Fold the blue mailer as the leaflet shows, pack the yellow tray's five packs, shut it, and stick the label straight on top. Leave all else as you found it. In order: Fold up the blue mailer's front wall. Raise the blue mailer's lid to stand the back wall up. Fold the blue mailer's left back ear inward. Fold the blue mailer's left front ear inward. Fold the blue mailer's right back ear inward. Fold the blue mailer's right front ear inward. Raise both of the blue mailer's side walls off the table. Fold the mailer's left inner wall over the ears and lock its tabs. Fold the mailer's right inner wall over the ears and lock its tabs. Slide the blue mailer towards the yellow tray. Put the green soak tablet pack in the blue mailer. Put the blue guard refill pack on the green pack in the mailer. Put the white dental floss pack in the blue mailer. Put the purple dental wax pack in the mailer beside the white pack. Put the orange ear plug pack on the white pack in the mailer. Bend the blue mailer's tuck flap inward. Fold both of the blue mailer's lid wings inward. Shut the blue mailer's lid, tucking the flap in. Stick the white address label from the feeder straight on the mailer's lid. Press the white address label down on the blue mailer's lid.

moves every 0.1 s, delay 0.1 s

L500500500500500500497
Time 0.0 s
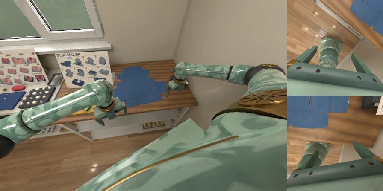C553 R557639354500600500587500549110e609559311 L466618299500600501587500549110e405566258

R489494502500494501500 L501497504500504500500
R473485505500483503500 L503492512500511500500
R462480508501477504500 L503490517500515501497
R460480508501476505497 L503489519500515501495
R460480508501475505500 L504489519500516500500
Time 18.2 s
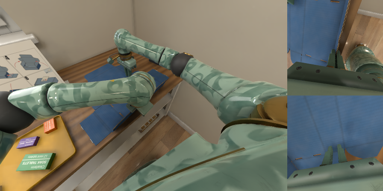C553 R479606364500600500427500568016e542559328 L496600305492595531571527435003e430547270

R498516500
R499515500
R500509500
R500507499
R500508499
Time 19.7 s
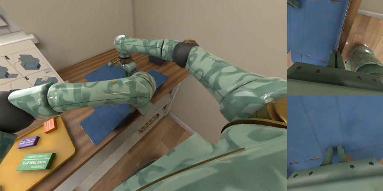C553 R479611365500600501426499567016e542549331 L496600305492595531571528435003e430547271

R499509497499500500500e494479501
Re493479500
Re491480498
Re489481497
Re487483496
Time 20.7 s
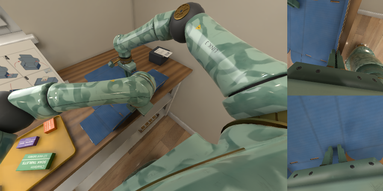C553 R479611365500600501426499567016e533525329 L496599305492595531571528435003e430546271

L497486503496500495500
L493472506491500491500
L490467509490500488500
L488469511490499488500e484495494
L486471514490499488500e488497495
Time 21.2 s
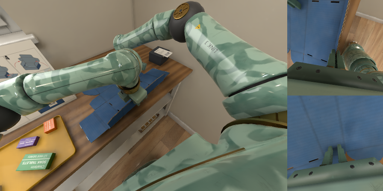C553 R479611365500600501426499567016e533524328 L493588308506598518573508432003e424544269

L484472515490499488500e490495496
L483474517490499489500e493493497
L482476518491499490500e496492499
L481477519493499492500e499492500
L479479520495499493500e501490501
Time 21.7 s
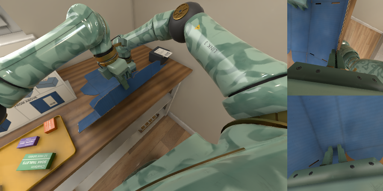C553 R479611365500600501426499567016e533524328 L485574315528596497571477434003e420541267

L479481521497499496500
R500509497499501500500 L481484519
L488490513
L497498505
L507508495503498502500
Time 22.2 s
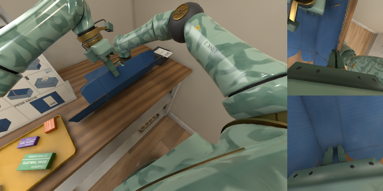C553 R479611365500600501426500567016e533525328 L476566323533594492570470435003e421535268

L515516488505499505500
L517520486506499506500
L517522486506499506500
L517522486505500507500
R500506497 L516520487505500507500
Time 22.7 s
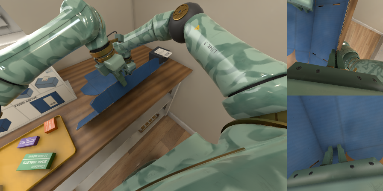C553 R479611366500600501426499567016e533525329 L485574316526597501572481434003e419539267

R500488497e508496502 L510513493
R503468498498500500510e518491503 L504507497501500502500
R518462505497503503500e535494508 L507508493503501504500
R534470509496505505519e549502510 L512514487507501507500
R543478512495506506500e554507508 L514519487508502509500
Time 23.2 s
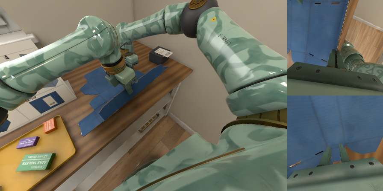C553 R484599366498600498428500569037e542522330 L490580311518598508573492432003e421541267

R544482512494506506521e549506504 L511520488507503509500
R544489507493504506500e546504500 L508522488508504509500
R544495502492502507525 L505523489509505509500
R546503499492501508500 L503522492508505509500
R547508497492501508525 L501520495508503509500e508509502
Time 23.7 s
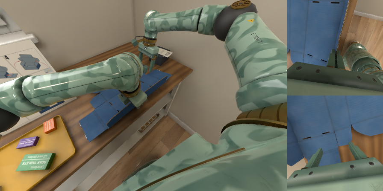C553 R508593370484598486434500575083e568525331 L494592305502597524568517429003e424544268

R547510496492500509500 L501519496508503509500
R543509495492500508500 L500517496508503508500
R527506497495500505500 L500510498
L500503499
hold
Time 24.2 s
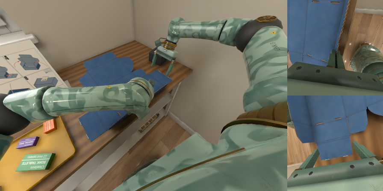C553 R528597368472593475434500575108e588532326 L495600304492593537562534429003e427547269

R499500499 L499500499500500501500
L500500499500500501500
hold
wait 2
R499499500 L499501500
hold
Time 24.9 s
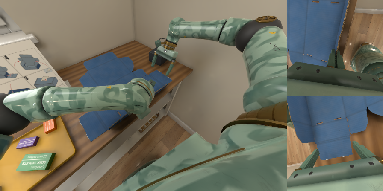C553 R528597368472593475434500575108e588532326 L495600304491592537562534430003e428547269

hold
hold
R503515496
R506529493e504509499
R506529495
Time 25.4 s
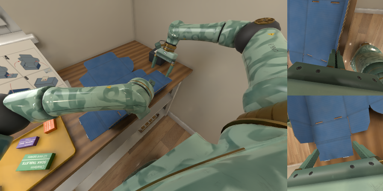C553 R529602367472593475434500575108e589533327 L494600304492592537562534429003e427547269

R502521498
R501514500
R501510500
R500507500
R501510500 L499501500499500500527
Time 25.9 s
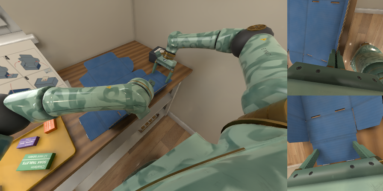C553 R529611367472593475434500575108e588537327 L494600304491592537562534429003e427548270

hold
R501510500
hold
L501500501
hold
L500497500
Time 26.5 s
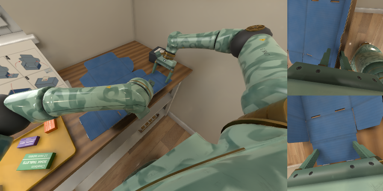C553 R530611367472593475434500575108e588537327 L494600304492593536562534429030e427548270

L501481495
L499465491500500500513
L487465497497501496500
L472474508493501492513e466500486
L462481516492501489500
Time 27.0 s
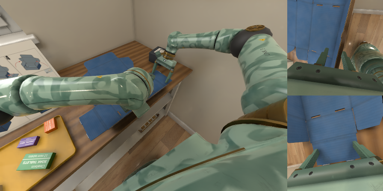C553 R529611367472593475434500575108e588537328 L492589302494593535562531428043e423539269

L461486519492502489510
L460491522495502492500
L459497524498502495510
L459503526500503497500
L459506528500503497510e488519488
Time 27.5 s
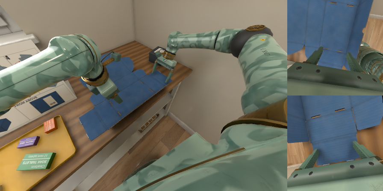C553 R530611367472593475434500575108e588537327 L471582312511596525563513423076e406546259

L459506528500503497500
L459506528501503497510
L460506528501502497500
L460506528501502497508
L461506529501503497500
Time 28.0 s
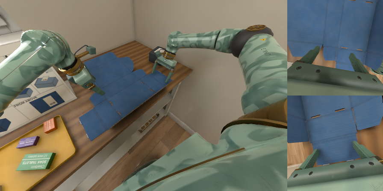C553 R530610367472593475434500575108e588537327 L448584326519595524559508420096e401553254

L462507530501502498500
L463508532500501499500
L463509534
L470513529
L480518522
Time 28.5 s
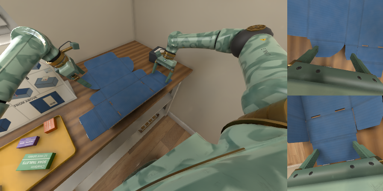C553 R530610367472593475434500575108e588537327 L427589343524595522556505417104e408552260

L488523514
L496524507
L499516503
hold
L501501502
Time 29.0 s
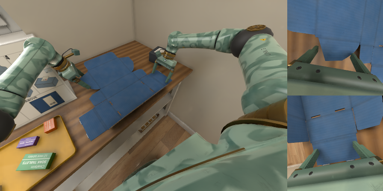C553 R530610367472593475434500575108e588537327 L421599348523595523556506418104e416552264

hold
hold
hold
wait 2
L501501503
hold
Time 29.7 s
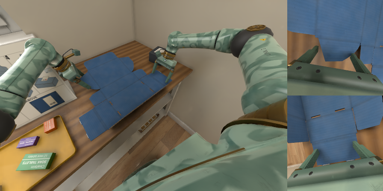C553 R530610367472593475434500575108e588537327 L421599348523595523556506418104e415552264

hold
hold
L500500502
L502500503
L505501499
